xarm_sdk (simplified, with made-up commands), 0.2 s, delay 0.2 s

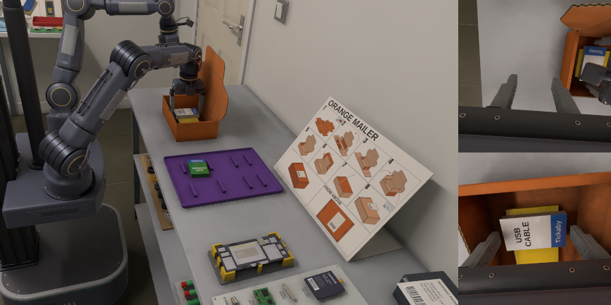R 504 50 828, 0 0 -100, 100 0 0, 104. L 486 209 962, 17 0 -98, 0 -100 0, 51. Base. Camera 127 -1185 1479, 36 76 -54, 93 -35 12
right.set_servo_cartesian([504.5, 50.4, 828.2, 180.0, 0.2, 90.1])
right.set_gripper_position(801)
left.set_servo_cartesian([485.9, 209.1, 961.8, 179.9, -10.0, -0.2])
left.set_gripper_position(390)
base.move(0.0, 0.0, 0.0)

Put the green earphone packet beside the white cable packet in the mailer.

right.set_servo_cartesian([497.4, 0.0, 886.0, 179.9, 0.1, 75.8])
left.set_servo_cartesian([485.7, 209.1, 961.9, 179.9, -10.1, -0.2])
base.move(0.1, -0.1, 0.0)
